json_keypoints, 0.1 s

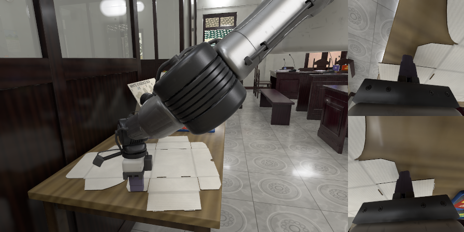R 570 -173 814, 0 0 -100, 24 -97 0, 0. L 469 244 814, 0 0 -100, 23 -97 0, 0. Base. Camera 225 758 1172, 23 -94 -26, -97 -23 -3
{"right": {"points": [569.7, -173.1, 934.1, 567.4, -162.9, 814.1, 572.1, -182.3, 814.0]}, "left": {"points": [468.2, 244.1, 933.9, 470.9, 234.7, 813.9, 466.2, 254.1, 813.9]}, "base": [0.0, 0.0, 0.000]}

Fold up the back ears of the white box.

{"right": {"points": [570.6, -172.8, 933.7, 568.4, -162.6, 813.8, 573.1, -182.1, 813.7]}, "left": {"points": [468.2, 244.1, 934.0, 471.1, 234.2, 814.0, 466.2, 254.6, 814.1]}, "base": [0.1, 0.0, 0.000]}
